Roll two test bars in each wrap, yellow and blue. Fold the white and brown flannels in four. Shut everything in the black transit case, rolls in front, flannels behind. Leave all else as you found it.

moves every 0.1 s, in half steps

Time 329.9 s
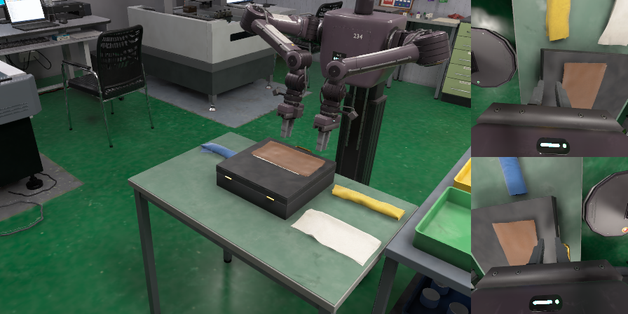C528 R552663598488598486569518570025e521565662 L582663572488598487434482427023e652566553

R501466502503514495500 L501466504503500497500
R501474502503516495503 L505470503
R500484500501518496500 L508478499
R501494496501520496503 L513486494500500500503
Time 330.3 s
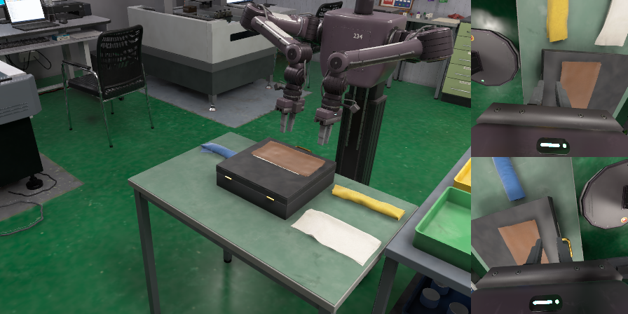C528 R552658598490599489578515560031e521564663 L584657572489599488434484427023e654563553

R499498492501522496500e504502492 L521490487499500503500
R501498489501524496503e509492489 L531490479495500504500
R500496487501526496500e510494486 L539492473493500504500
R501496483500528494503e510502484 L543492469494500506500
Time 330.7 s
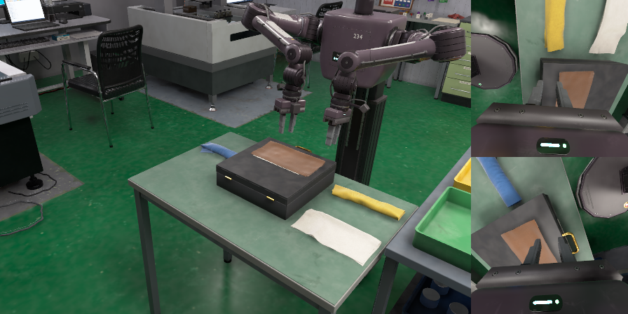C528 R552658595492599491589511544037e522563661 L591656567486598484434479428026e662562552

R500498481500530494500 L545492469494500506500
R500498479501532496503e512504479 L544492467494500506500e564500503
R499498477501534496500e515502476 L542494468494500506500
R498496475501534496500e514504479 L539494471493500504500
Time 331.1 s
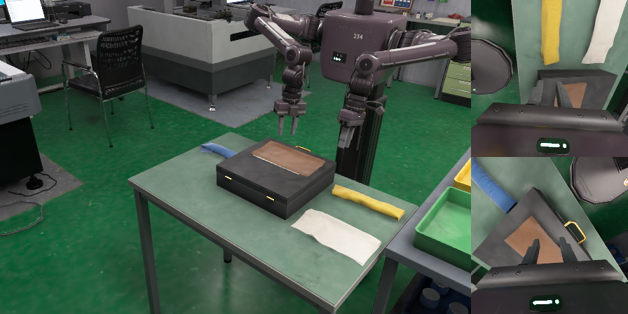C528 R552657590494600494598507521040e525563657 L600654559481596480436472429026e677563552

R498498475501534496500e518498477 L532496475495500504500
R498498473501536496505e522492476 L525498479495500504500
R500496473499536496500 L518498486495500504500
R500498473499534496500 L515498489495498504500
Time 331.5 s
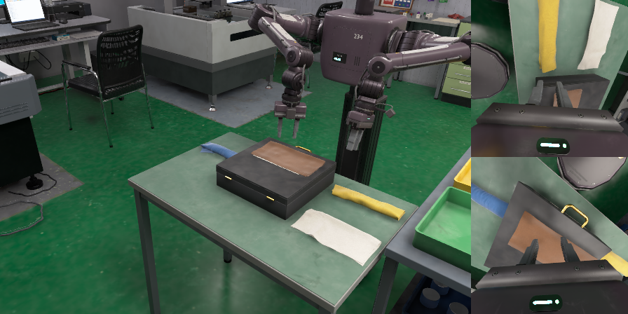C528 R552657583496600495600504494045e529563652 L605654555478595477437468430026e687565554

R498498475501534496500 L511498490495498504500
R498498475501534497504 L512500492495500504500
R498498475501532497500 L512502492
R501498477501530497500 L510502491497500503500
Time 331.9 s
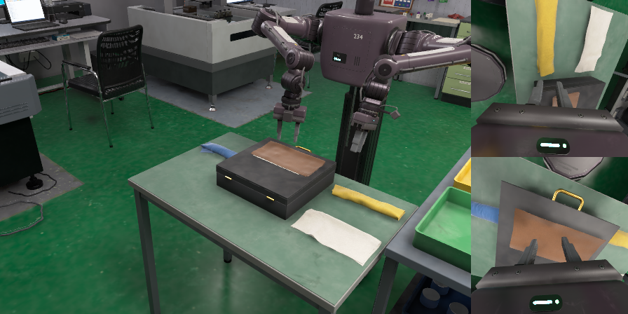C528 R551657577497600498595502469049e532566647 L608655552476593474438464430026e692567555

R500498479499530498500e522500478 L508502491495500504500
R500500481499528498500e525492479 L510502493495500504500
R501498483499524498500e523498480 L509502495497500503500
R500498485501522497500 L509502495497500503500
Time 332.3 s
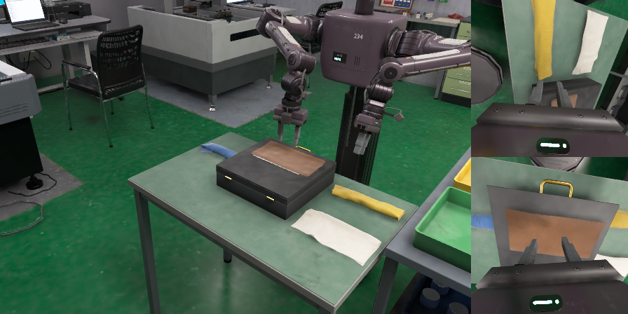C528 R552657572499600499587501450049e536565643 L610656550473592471439461432026e697569556

R500502487501522497500 L507502496
R501504489500518500500 L505500496496500501500
R501502496500510500500
L501498502
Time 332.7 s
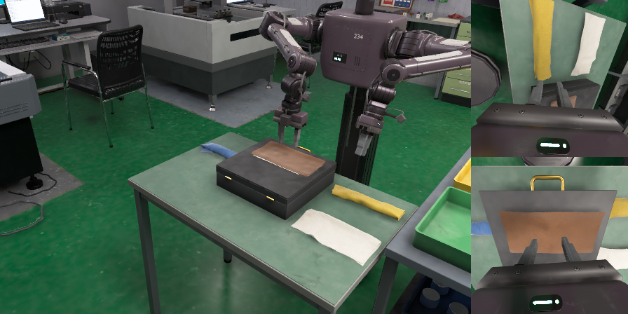C528 R552658570499600499581500441049e539567641 L611656549473591469439459432026e699570557

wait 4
R499498504
hold
hold
hold
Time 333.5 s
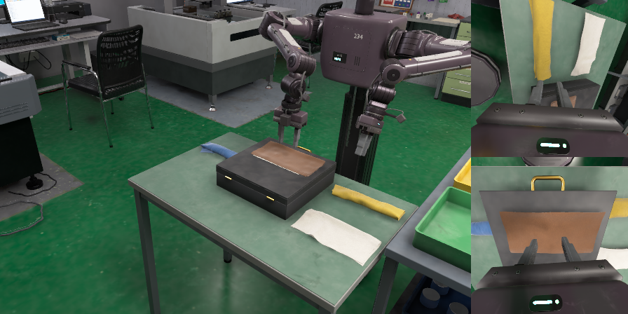C528 R551658570499600499581500441049e539567641 L611656549473591469439459432026e699570557

R502504499500508500500 L503500501
R503508495502516499500 L504500499499500503500
R502508493501514497500
R501506496499510498500
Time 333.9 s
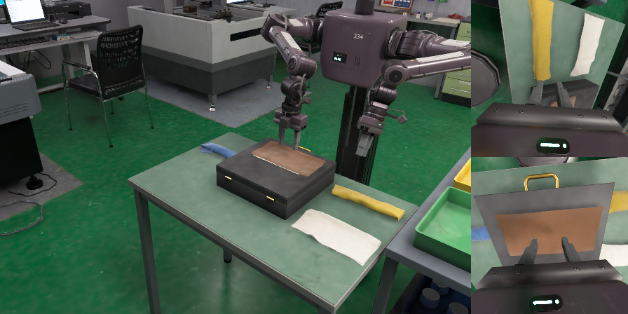C528 R552659568500600500575500434049e540569639 L611656548472591469439458433026e700571557

hold
L499498504
hold
hold
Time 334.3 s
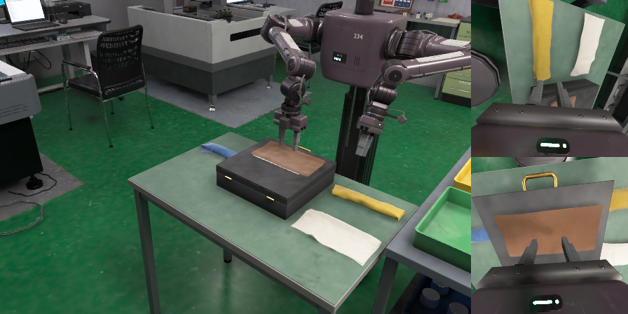C528 R552660568500600500574500433049e540570639 L611656548472591469439458433026e700571557

R501504502
R499510503
R499516504
R499518504
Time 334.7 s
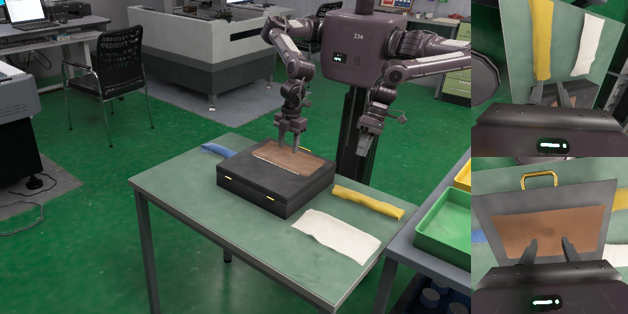C528 R552662568500600500574500433049e541571639 L611656548472591469439458433026e700571557

R499520503
R501518502
R501518504
R499516504
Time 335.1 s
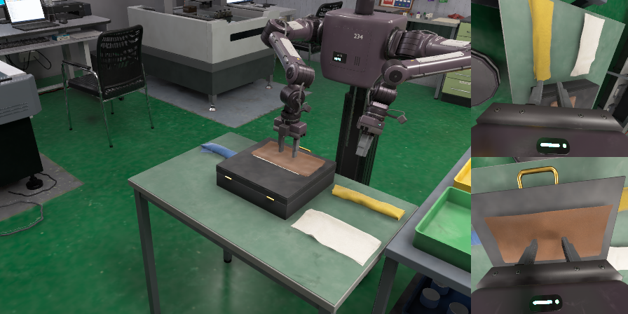C528 R552667568500600500574500433049e541574638 L611656548472591469439458433026e700571557

R499516503
R499514503
R501514504
R501512504
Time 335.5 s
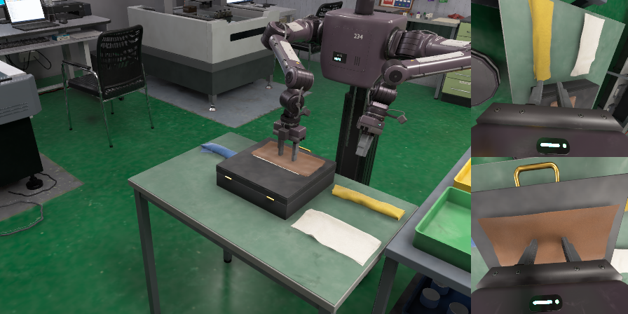C528 R552670568500600500574500433049e541576638 L611656548472591469439458433026e700571557

R499510504
R499506504
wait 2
R499504504500500500496
hold
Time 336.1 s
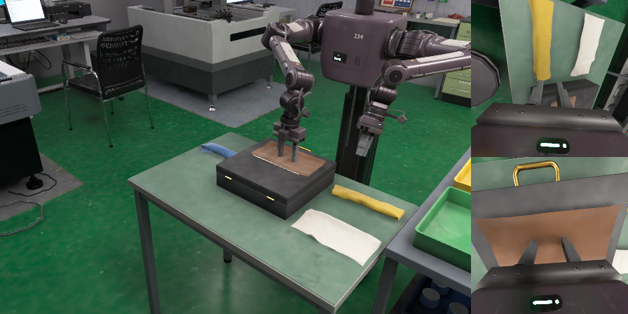C528 R552671568500600500574500433049e541577638 L611656548472591469439458433026e700571557

hold
hold
hold
R501504504
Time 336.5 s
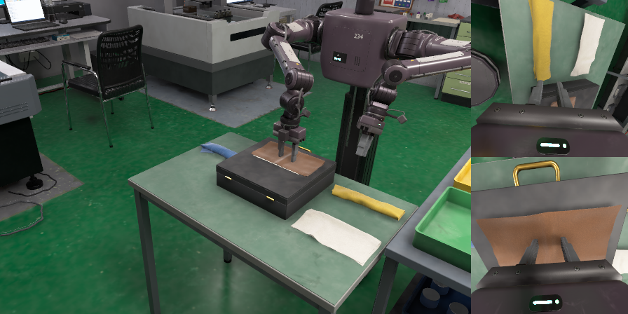C528 R551671568500600500574500433045e541577638 L611656548472591469439458433026e700571557

R501504504500500500496
hold
R501504504500500500495
hold
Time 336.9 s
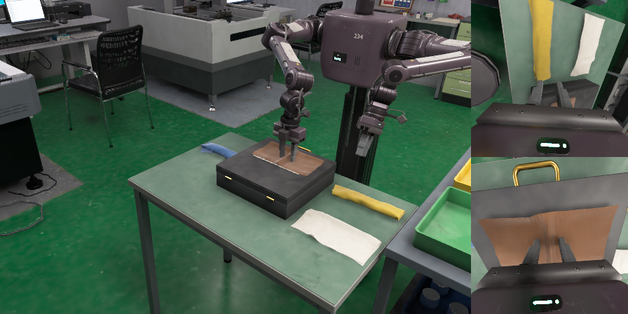C528 R552671568500600500574500433037e541577637 L611656548472591469439458433026e700571557

R499504504500500500496
hold
R499504504500500500495
hold
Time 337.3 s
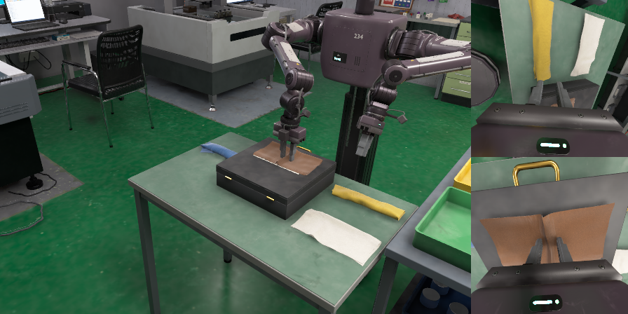C528 R552671568500600500574500433029e541577637 L611656548472591469439458433026e700571557

R501504504500500500495
hold
R499504504500500500496
hold
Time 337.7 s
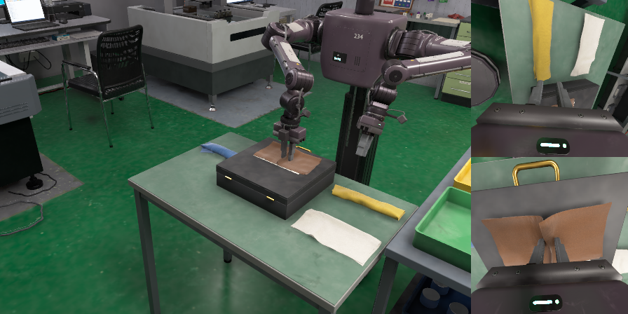C528 R551671567500600500574500433020e541577637 L611656548472591469439458433026e700571557

R501504504500500500495
hold
R499504504500500500496
hold
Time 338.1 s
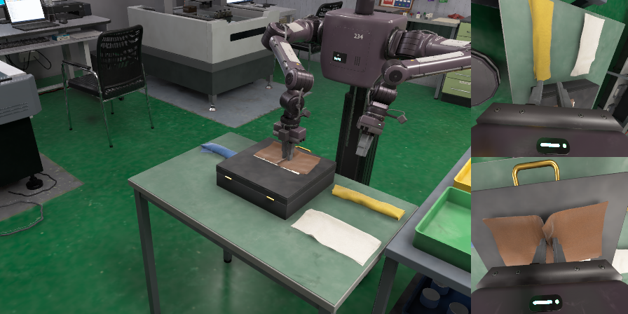C528 R551671567500600500574500433013e541577637 L611656548472591469439458433026e700571557

R500504506500500500496
hold
hold
R501504504502500499497
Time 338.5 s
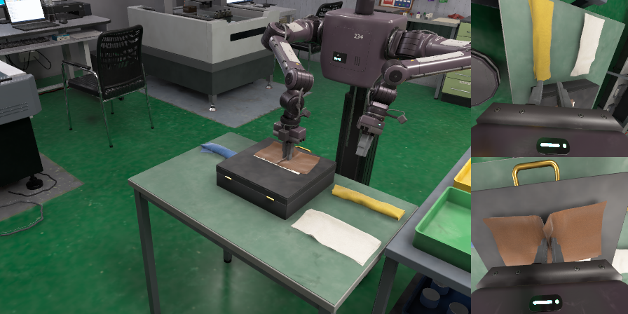C528 R551671568500600500574500433003e541577638 L611656548472591469439458433026e700571557

hold
R501504504500500500504
hold
R501504504500500500497
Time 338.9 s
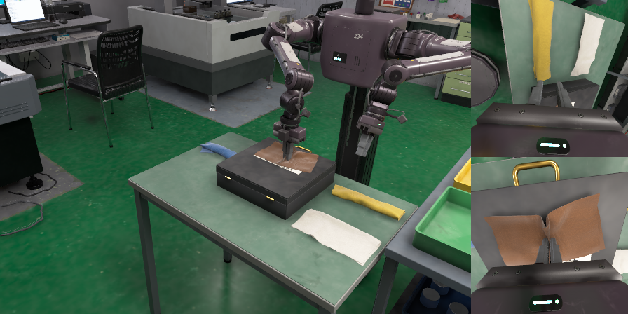C528 R551671567500600500574500433003e542577637 L611656548472591469439458433026e700571557

hold
R501504504500500500497
hold
hold
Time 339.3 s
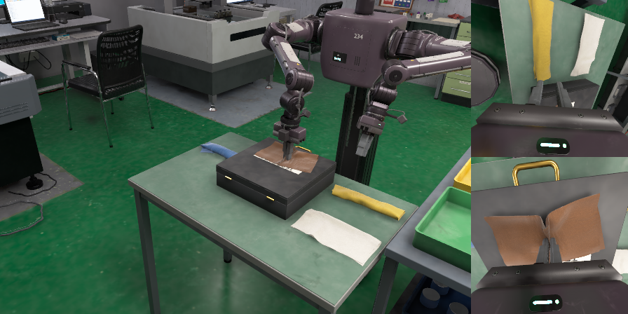C528 R552671567500600500574500433003e542577637 L611656548472591469439458433026e700571557

hold
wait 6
R500496506
R500488506
R501480504e504484499
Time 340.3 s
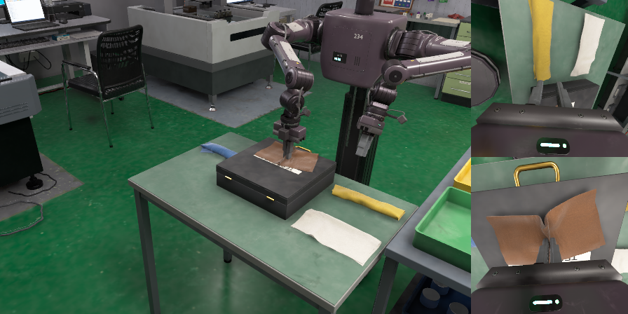C528 R551670568500600500574500433003e541576638 L611656548472591469439458433026e700571557

R501474504
R501470504
R499470504
R499470503
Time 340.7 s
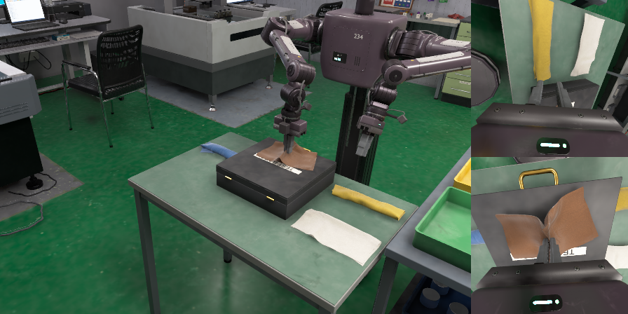C528 R552664568500600500574500433003e541572638 L611656548472591469439458433026e700571557

R499470503
R501472504
R501470504
R499468504
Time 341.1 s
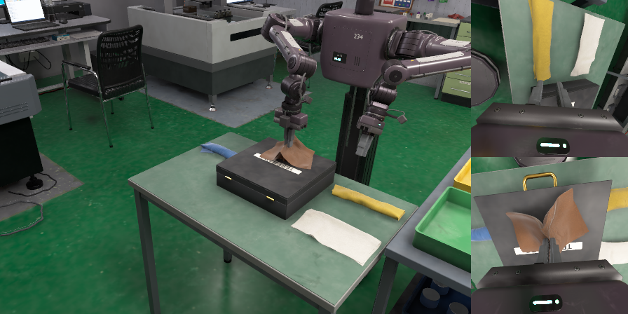C528 R552657568500600500574500433003e541569639 L611656548472591469439458433026e700571557

R499466504
R499466504e510474499
R499464504e513466500
R499464504e511474501
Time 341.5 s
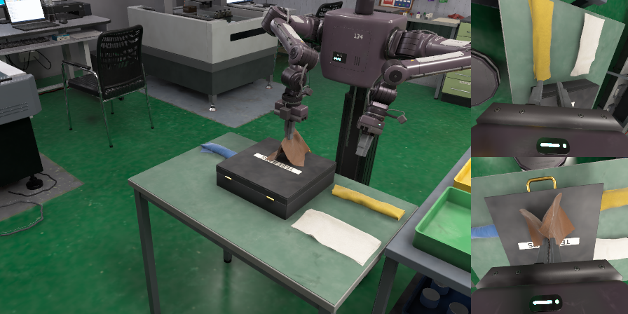C528 R551650568500600500574500433003e541563640 L611656548472591469439458433026e700571557

R499466504e510482499
R499470504e509482501
R499472504e511480501
R499474504e511482501
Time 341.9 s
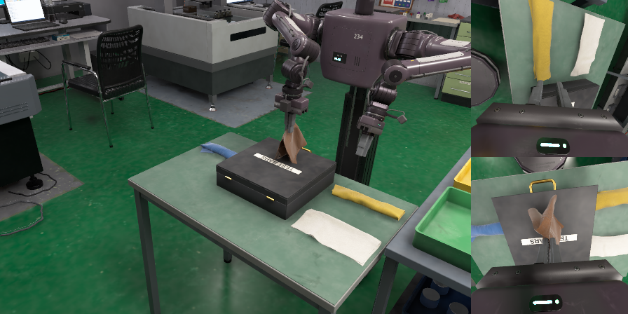C528 R551643568500600500574500433003e543558641 L611656548472591469439458433026e700571557

R499478504e510486499
R499486504
R499490504
hold
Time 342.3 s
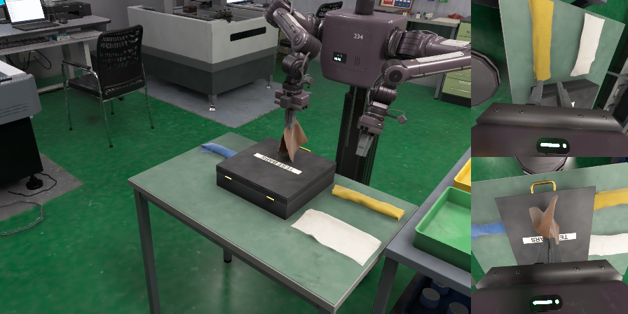C528 R551641568500600500574500433003e543555642 L611656548472591469439458433026e700571557

hold
hold
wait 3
R494498508
R490496514
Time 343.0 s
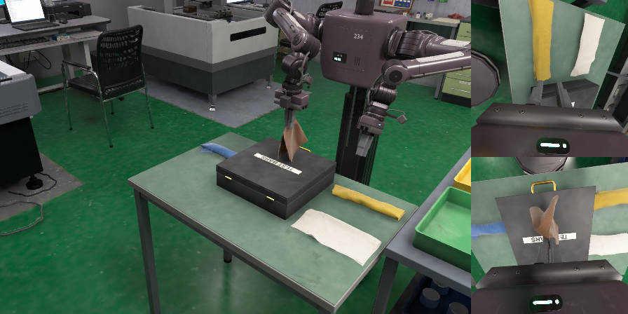C528 R551641568500600500574500433003e543555642 L611656548472591469439458433026e700571557

R485496518
R481496519
R478496522
R476496523
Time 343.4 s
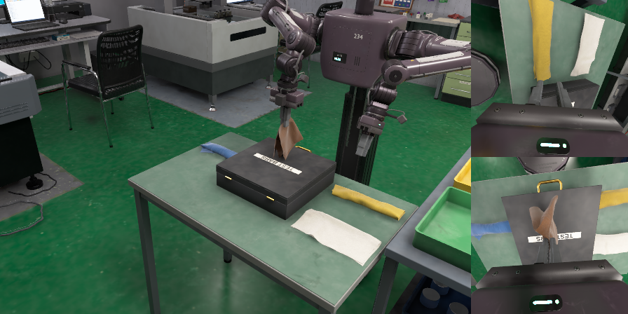C528 R546640572500600500574500433003e539555645 L611656548472591469439458433026e700571557

R474496523
R473496526
R471498528 L496500508498500501500
R469500529 L490500516498500501497
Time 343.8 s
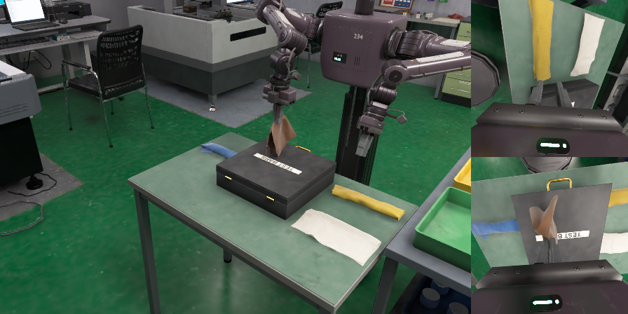C528 R540639577500600500574500433003e534554650 L611656548471590468439457433026e700571557

R464500531e484494522 L482500529499500503500
R459500534 L474500538497500503500
R458500539 L469500548497500503500
R454500540 L465500553497500503500
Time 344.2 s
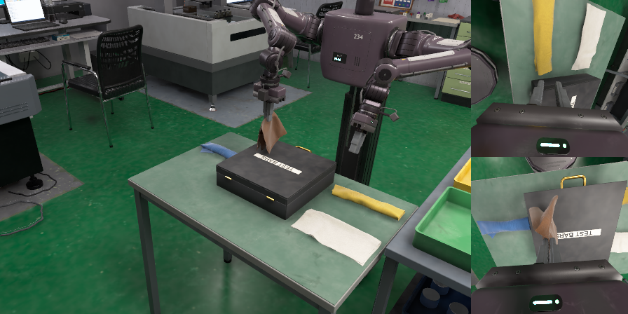C528 R532640583500600500574500433003e529553657 L606657556470589467440455433023e692569554

R452500541 L460502559495500504500e408480481
R451502543 L457504562495500504500e396478485
R449502544 L456504565496500506500e393484493
R447502544 L458504564496500506500
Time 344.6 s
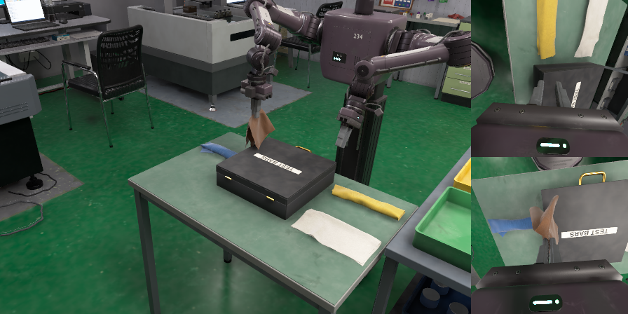C528 R521640592500600500574500433003e524552665 L596658569467587464442451435023e671565551

R450502546 L461504561495500504500
R451502545e486498530 L461504557495498504500
R452500541 L465506549495498504500
R454500540 L469504541496500506500e417490529
